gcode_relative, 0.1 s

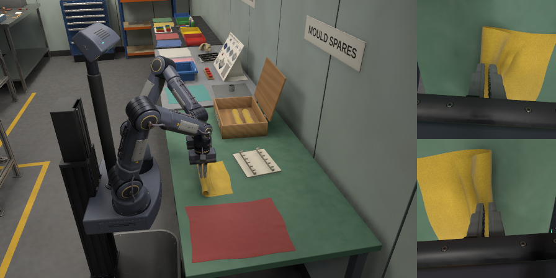R 372 -98 60, 0 1 -100, -100 -5 0, 6. L 366 21 61, 0 0 -100, 100 5 0, 6. Base. Camera 292 -1295 948, 8 86 -51, 99 -10 -2

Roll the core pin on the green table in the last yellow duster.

T1 G91 G1 X-1.1 Y-0.5 Z-1.3 A0.0 B0.0 C0.0 S7.8
T2 G91 G1 X-1.1 Y-0.5 Z-0.7 A0.0 B0.0 C0.0 S7.8
